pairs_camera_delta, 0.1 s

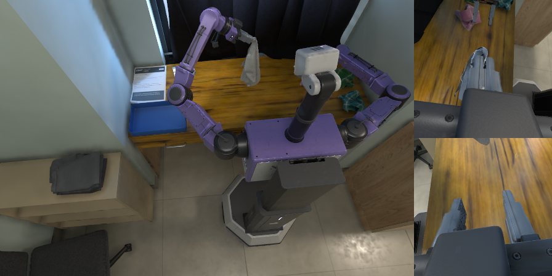R 491 -360 1288, -86 30 42, -8 -88 48, 50. L 191 -446 1076, 84 19 50, 8 88 -47, 2. Base. Camera 1179, -4 -47 -88

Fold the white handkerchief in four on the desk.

R: rotation rx=+0.0 ry=+0.1 rz=+0.0 | L: position x=+2 y=-1 z=+0 rotation rx=+0.3 ry=-2.3 rz=-3.9 grip=-2 | base forward=+0 left=+0 turn_left=+0.0
